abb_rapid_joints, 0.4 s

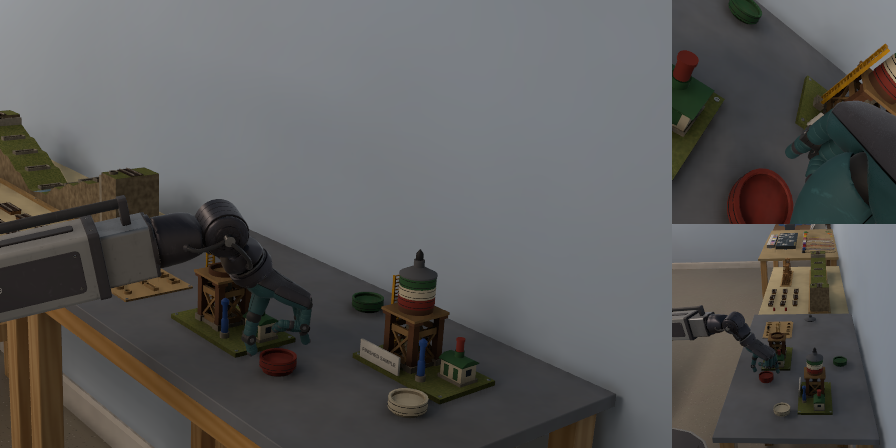R joints 26 100 51 7 -64 -12, 630 -241 47, 0 1 -100, 97 -26 0, 48, tips 15 1 122, 15 94 121, 6 36 87, -9 31 79, -18 32 70. Torso joints 512. Base. Camera -386 -1318 678, 69 66 -28, 70 -71 5
MoveAbsJ [25.9,100.3,51.0,7.5,-64.4,-11.8], vmax, fine, tool0;
g_MoveTo 48.4;
Set_thumb [15.1,1.3,122.4];
Set_index [15.4,93.6,121.4];
Set_middle [5.8,35.8,87.0];
Set_ring [-8.6,31.3,78.6];
Set_little [-18.0,32.1,70.3];
Set_torso [512.2];
Set_base [0.0,0.0,0.0];

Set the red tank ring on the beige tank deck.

MoveAbsJ [25.9,99.7,48.3,7.5,-63.7,-11.9], vmax, fine, tool0;
g_MoveTo 42.8;
Set_thumb [15.1,6.3,121.9];
Set_index [15.4,88.6,122.4];
Set_middle [5.8,35.9,87.1];
Set_ring [-8.8,31.3,78.5];
Set_little [-17.4,32.3,70.8];
Set_base [0.0,0.1,0.0];
